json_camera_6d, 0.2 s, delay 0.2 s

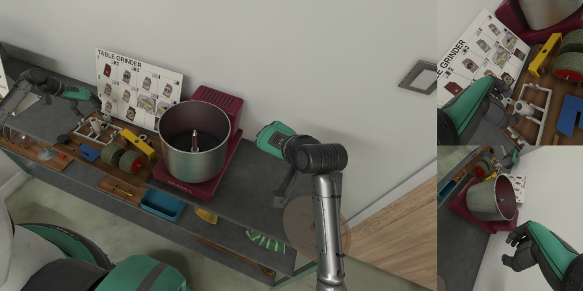R 146 14 607, 32 19 93, -75 -55 37, 26, tips 15 26 124, 21 67 125, 4 67 125, -13 68 122, -27 70 109. L -532 -134 947, -7 60 80, -88 34 -33, 46, tips 15 -16 124, 21 -77 126, 4 -77 125, -12 -78 121, -27 -80 109. Base. Camera 833, 8 -62 -78
{"right": {"position": [0.146, 0.014, 0.607], "rotation": [-0.579, 0.815, 0.028, -0.752, -0.546, 0.369], "gripper": 0.026, "thumb": [0.015, 0.026, 0.124], "index": [0.021, 0.067, 0.125], "middle": [0.004, 0.067, 0.125], "ring": [-0.013, 0.068, 0.122], "little": [-0.027, 0.070, 0.109]}, "left": {"position": [-0.532, -0.134, 0.947], "rotation": [0.468, 0.724, -0.506, -0.881, 0.337, -0.332], "gripper": 0.046, "thumb": [0.015, -0.016, 0.124], "index": [0.021, -0.077, 0.126], "middle": [0.004, -0.077, 0.125], "ring": [-0.012, -0.078, 0.121], "little": [-0.027, -0.080, 0.109]}, "base": [0.000, 0.000, 0.000]}

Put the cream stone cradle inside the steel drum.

{"right": {"position": [0.153, 0.019, 0.607], "rotation": [-0.586, 0.810, 0.029, -0.745, -0.553, 0.374], "gripper": 0.026, "thumb": [0.015, 0.026, 0.124], "index": [0.022, 0.067, 0.125], "middle": [0.004, 0.068, 0.125], "ring": [-0.013, 0.068, 0.122], "little": [-0.027, 0.071, 0.109]}, "left": {"position": [-0.534, -0.125, 0.954], "rotation": [0.480, 0.709, -0.518, -0.875, 0.340, -0.345], "gripper": 0.045, "thumb": [0.015, -0.016, 0.124], "index": [0.021, -0.076, 0.125], "middle": [0.004, -0.077, 0.125], "ring": [-0.012, -0.077, 0.121], "little": [-0.027, -0.079, 0.109]}, "base": [0.000, 0.000, 0.000]}
